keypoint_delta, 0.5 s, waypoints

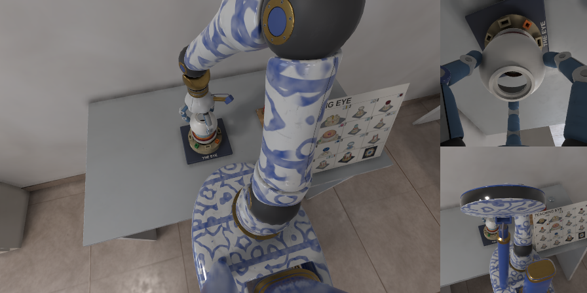R -62 600 399, 0 100 0, -55 0 -84, 87, tips 0 -53 147, 43 25 147, -44 25 147. Base. Head -15 64. Camera 762, 0 90 44, 100 0 0

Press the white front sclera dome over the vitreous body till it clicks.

R498532499493500489509500513t500516498i479488496m521488496 B500500500 E500500
